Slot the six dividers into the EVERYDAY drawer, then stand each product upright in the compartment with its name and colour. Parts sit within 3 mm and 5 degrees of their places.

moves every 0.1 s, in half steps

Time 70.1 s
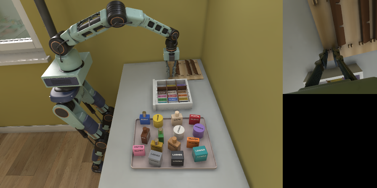C541 R530682511500600501600500495024e461567479

hold
R500484500500500498500
R502458502499500494500
R504438511499500486500
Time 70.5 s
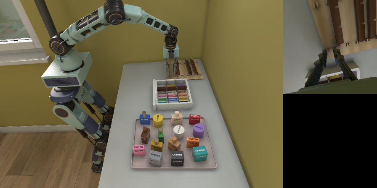C541 R531676512504600500600496495024e460564479

R507432525500502478500
R512442541499502472523e465436519
R514458554497502470500
R518480564497502470500
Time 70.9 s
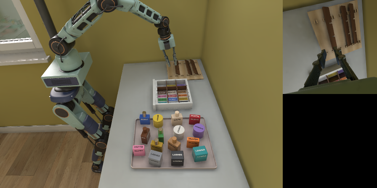C541 R533664521525597499597475493036e453550484

R521492569497500470500
R519498568499500474500
R516500562500500480500
R510502543500500488500
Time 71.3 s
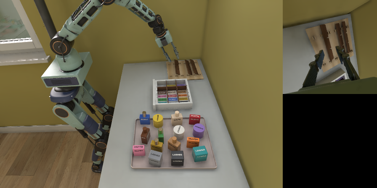C541 R537664535541591498591459493047e450546498

hold
R501500504
hold
R500500500
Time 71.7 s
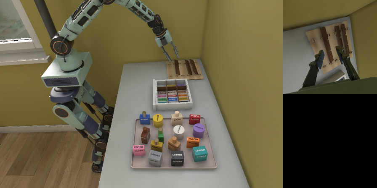C541 R537664537542591498590458493047e450546501

R498506500499502496496
R496516501498504488500
R503530504499504486500
R517544503500502490500
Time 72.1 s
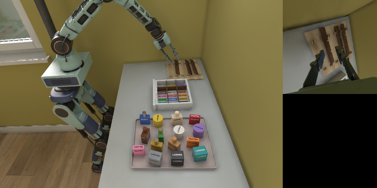C541 R538669537549587496587451492043e449546507

R522548498
R520536496
R514524497
R512520498
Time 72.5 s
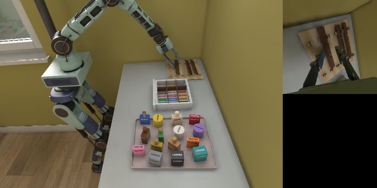C541 R542677537550587496586450492043e452552511

R508516501
hold
hold
hold
hold
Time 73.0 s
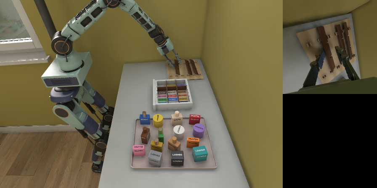C541 R542678537550587496586450492043e453554511

R500500500500500500460
R500500500500500500460
R500500500500500500460
R500500500500500500467
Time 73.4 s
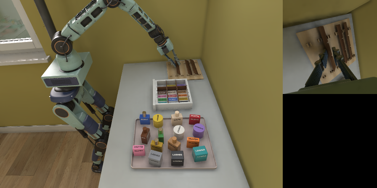C541 R542678537550587496586450492013e453554511

hold
hold
hold
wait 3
R500498500
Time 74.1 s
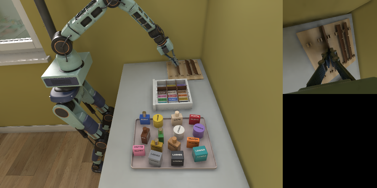C541 R542678537550587496586450492003e453554511

R498494500
R494488501
R490480500
R491462496500504502500
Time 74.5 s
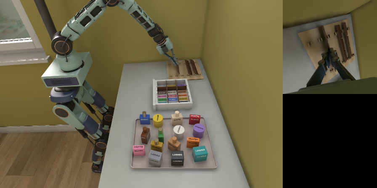C541 R541675537550587496586450492003e452552511

R495448487501512504500
R492448455502528510500
R484458424503542516500
R481476410505550517500
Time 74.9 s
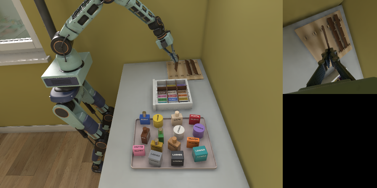C541 R539665527542590488586456474003e449546503

R481492408508556519500
R481500408510558519500e512510453
R481502406511562518500e513514451
R480502402515568517500e511514449
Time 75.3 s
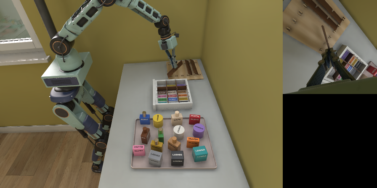C541 R535664507522596481570471435003e451548494

R478502404517570515500e510514443
R477502398521570512500e504512436
R478504394522570510500e499512431
R477502388521566506500
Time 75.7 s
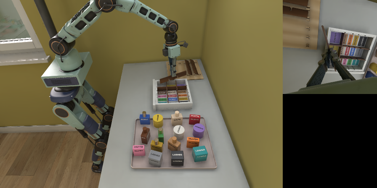C541 R530664485504599490528489405003e452550480

R478502392519558505500
R481500408514544501500
R488502435508526501500
R494500469502512500500
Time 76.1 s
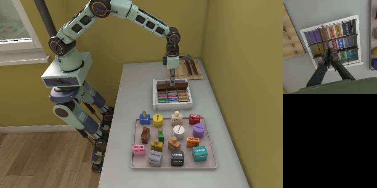C541 R526665465500600501495501400003e449551467

R498500490
hold
hold
R502502500
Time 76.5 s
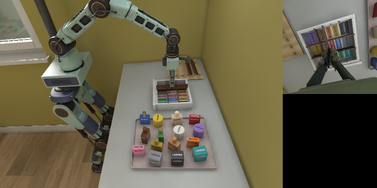C541 R526665464501600500493501400003e449551467

R502506500
R502510500
R502510502
R500510502
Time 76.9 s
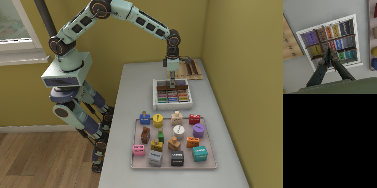C541 R526667464501600500494501400003e450552467

R500512500
R500512500
R500512500
R500510500
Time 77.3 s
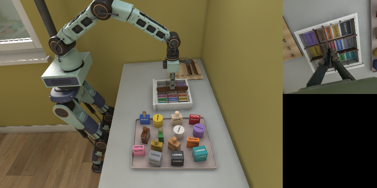C541 R526669464500600500494500400003e451553466

R500510500
R500512500
R500512500
R500512500
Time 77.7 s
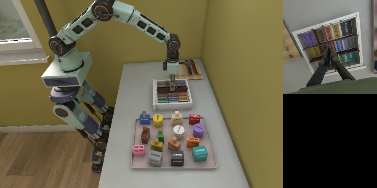C541 R526672464501600500494501400003e452554466

R500510500
R500510500
R500510500
R500512500
